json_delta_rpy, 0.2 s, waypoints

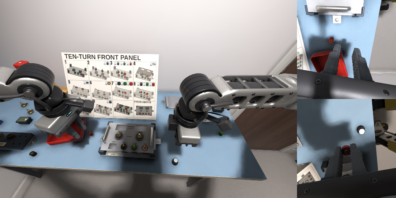R 290 -100 110, 0 0 -100, -100 6 0, 16. L 312 238 120, 0 -1 -100, -97 25 0, 24. Base. Head 0 46. Camera 121 0 473, 70 0 -72, 0 -100 0

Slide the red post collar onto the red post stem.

{"right": {"position": {"x": -2.4, "y": 54.1, "z": 1.0}, "rotation": {"roll": 0.1, "pitch": 0.0, "yaw": 0.0}, "grip": 0.00}, "left": {"position": {"x": -11.0, "y": 60.8, "z": -1.2}, "rotation": {"roll": 0.5, "pitch": 0.0, "yaw": 2.5}}, "base": {"forward": -0.1, "left": 0.0, "turn_left": 0.0}}
